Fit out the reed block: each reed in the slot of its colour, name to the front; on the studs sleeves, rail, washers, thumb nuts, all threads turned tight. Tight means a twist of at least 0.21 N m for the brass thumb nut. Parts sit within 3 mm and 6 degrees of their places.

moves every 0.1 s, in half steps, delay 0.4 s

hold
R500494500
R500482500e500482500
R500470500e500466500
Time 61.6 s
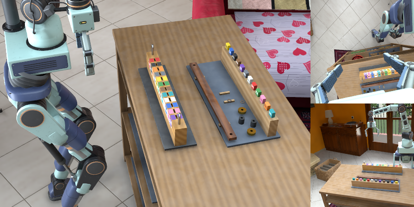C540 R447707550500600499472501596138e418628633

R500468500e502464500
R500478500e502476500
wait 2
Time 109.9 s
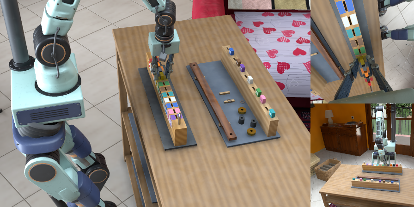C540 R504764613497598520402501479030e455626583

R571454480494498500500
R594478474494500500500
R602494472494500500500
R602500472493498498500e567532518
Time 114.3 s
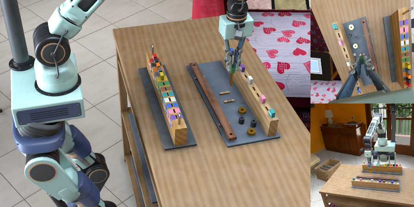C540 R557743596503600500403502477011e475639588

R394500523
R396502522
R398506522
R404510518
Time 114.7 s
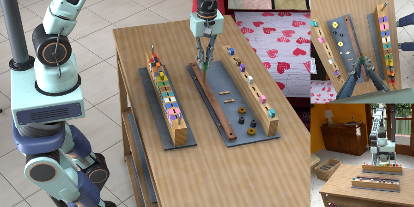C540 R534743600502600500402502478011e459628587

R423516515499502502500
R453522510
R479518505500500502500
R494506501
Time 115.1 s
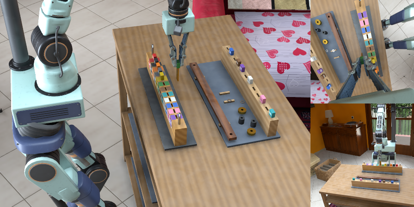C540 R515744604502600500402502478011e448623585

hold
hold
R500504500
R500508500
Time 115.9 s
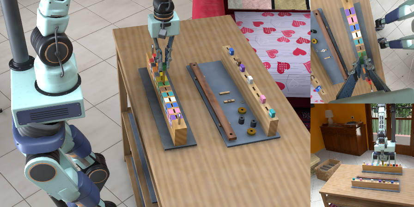C540 R505748606501600500402501479011e442621584

R500560500
R500554500e535518524
R500532500
hold
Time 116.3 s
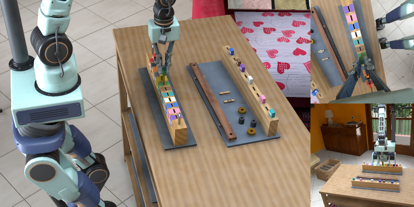C540 R506757606501600500402501479011e448623587

hold
R500502500500500500519
hold
hold
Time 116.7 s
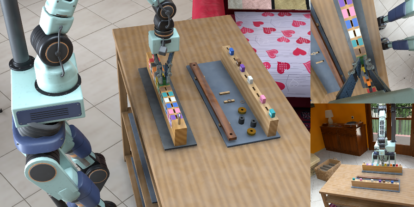C540 R506764606501600500402501479011e453626590

hold
R500496500
R500482500
R502464501
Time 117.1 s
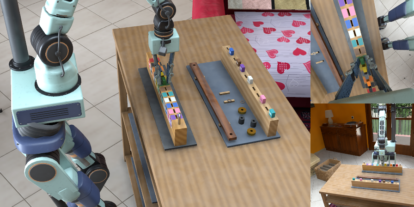C540 R506764606501600500402501479030e453626590

R516440506
R535428514
R562448525
R586476536
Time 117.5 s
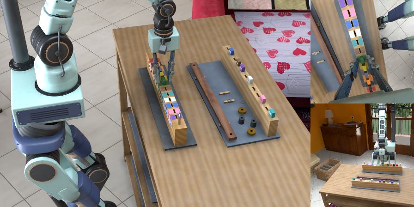C540 R506760606501600500402501479030e450624589

R597496539
R599500541500498500500
R600500543
R598502543
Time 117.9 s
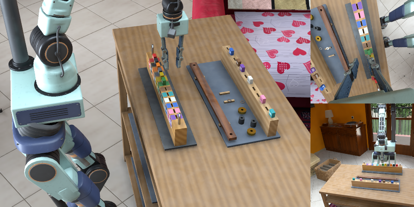C540 R518749611501600500402501479030e452625590

R597502541
R599500539501498498500
R599500541e561566530
R595502540
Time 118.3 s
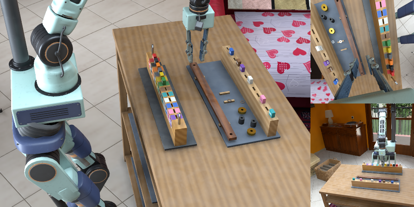C540 R540749621500600500402500478030e468635596

R595508542
R592520538
R567550528501498498500
R539572517
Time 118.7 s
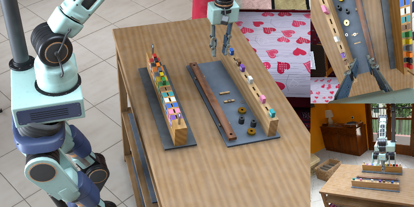C540 R558749628500600500403500477030e479646601

R518566506
R507548502
R502522500
R500508500
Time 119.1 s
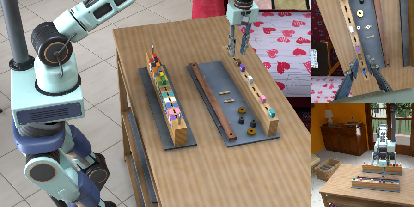C540 R575758636500600500403500476030e494671606

hold
hold
R500498500500500500478
hold
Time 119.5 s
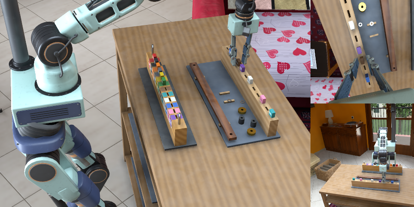C540 R576765636501600500403501476030e496674607

R500500500
hold
hold
hold
R500490500500500500496
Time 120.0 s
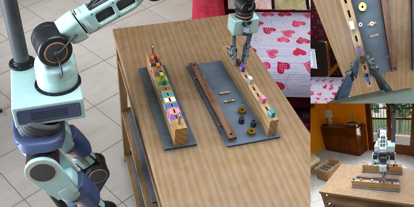C540 R576765636501600500403501476018e495674607

R500472500
R500454500
R500446500
R500442500
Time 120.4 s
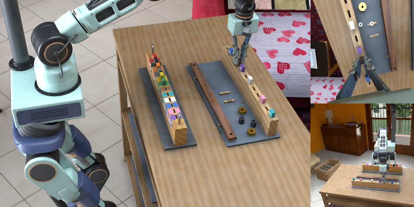C540 R576765636501600500403501476011e495674607

R500438500
R483446490
R452460475
R426474461
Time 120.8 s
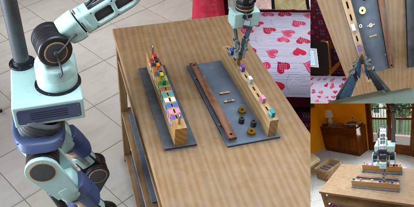C540 R576755636501600500403501476011e494670606

R414486456500502500500
R411496452e431416480
R411500452
R409500451
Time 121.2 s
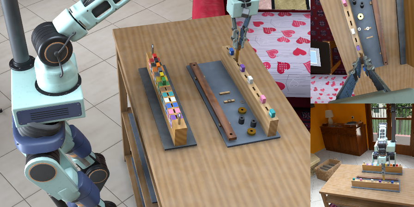C540 R572745633501600500403501477011e489660604

R411500450
R411500452499502502500
R412500454
R411500452
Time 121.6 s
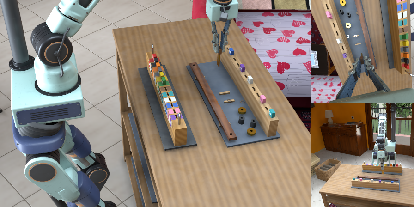C540 R550744622502600501403503477011e470637596

R411500450
R414504454499502502500
R414508454
R430514462
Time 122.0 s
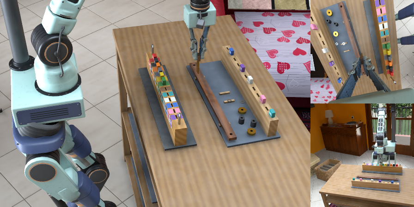C540 R533744613502600501402502478011e459629591

R454522475
R476520487
R491510496
hold
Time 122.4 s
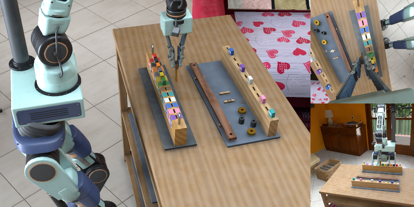C540 R514745602502600501402502479011e445622584

R500500500
hold
R500502500
R500504500
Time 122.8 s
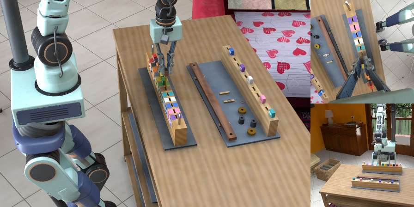C540 R507748598501600500402501479011e442621582

R500508500
R500514500
R500528500
R500546500
R502556500
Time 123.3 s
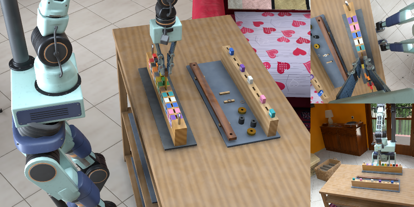C540 R507749598501600500402501479011e443621583

R500558500
R500542500
R500518500
hold
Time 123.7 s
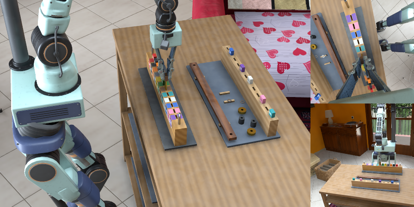C540 R507757599501600500402501479011e450623585

hold
R500502500500500500519
hold
hold
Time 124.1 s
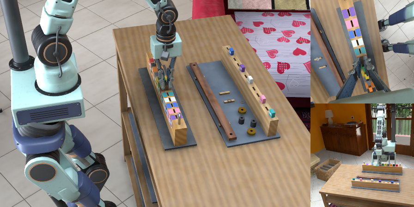C540 R507764598501600500402501479011e454625586

hold
hold
hold
R500490500
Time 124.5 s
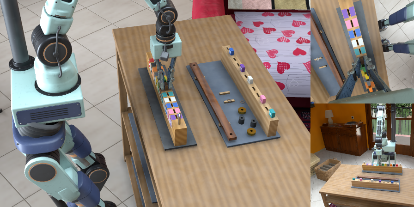C540 R507764598501600500402501479025e454625586

R500474500
R511454495
R532436488498500499500
R558446475496500499500
